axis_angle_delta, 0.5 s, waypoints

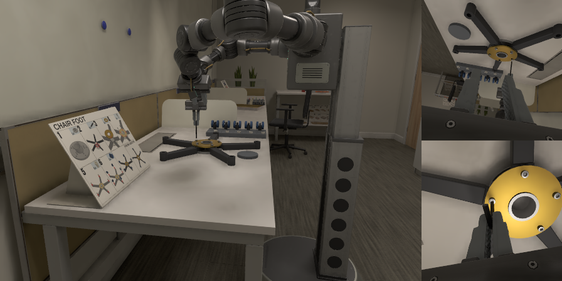R 590 -159 140, 0 -1 -100, -98 -18 0, 5. L 450 267 306, 0 -71 -71, 100 0 0, 30. Base. Camera 142 1365 429, 23 -94 -24, -97 -24 0

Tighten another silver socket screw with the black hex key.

right position: 0.4 0.4 0.5; rotation: 0.00 0.00 1.00 71.9; gripper: 0.0
left position: 0.0 -0.1 0.0; rotation: 0.94 -0.27 0.19 0.6
base: 0.0 0.0 0.0
